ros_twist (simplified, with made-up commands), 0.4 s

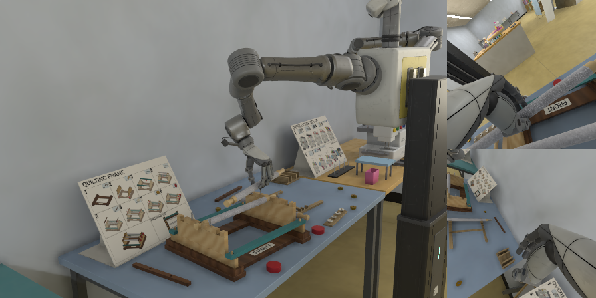R 533 -426 534, -1 0 -100, 77 64 0, 31, tips 15 27 134, 25 74 136, 6 74 136, -11 74 131. L 347 420 241, 3 0 -100, 98 18 3, 19, tips 15 -30 134, 25 -65 135, 6 -65 135, -12 -64 131. Base. Camera -687 1620 739, 69 -69 -22, -71 -71 -3

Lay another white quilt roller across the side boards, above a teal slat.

right_twist: {linear: {x: 0.000, y: 0.000, z: 0.000}, angular: {x: 0.00, y: 0.00, z: 0.00}}
right_gripper: {position: 0.031}
right_thumb: {thumb_x: 0.000, thumb_y: 0.000, thumb_z: 0.000}
right_index: {index_x: 0.000, index_y: 0.000, index_z: 0.000}
right_middle: {middle_x: 0.000, middle_y: 0.000, middle_z: 0.000}
right_ring: {ring_x: 0.000, ring_y: 0.000, ring_z: 0.000}
left_twist: {linear: {x: -0.093, y: 0.119, z: -0.111}, angular: {x: 0.00, y: 0.06, z: -0.36}}
left_gripper: {position: 0.004}
left_thumb: {thumb_x: 0.000, thumb_y: 0.000, thumb_z: 0.000}
left_index: {index_x: 0.000, index_y: 0.000, index_z: 0.000}
left_middle: {middle_x: 0.000, middle_y: 0.000, middle_z: 0.000}
left_ring: {ring_x: 0.000, ring_y: 0.000, ring_z: 0.000}
cmd_vel: {linear: {x: 0.000, y: 0.000}, angular: {z: 0.000}}
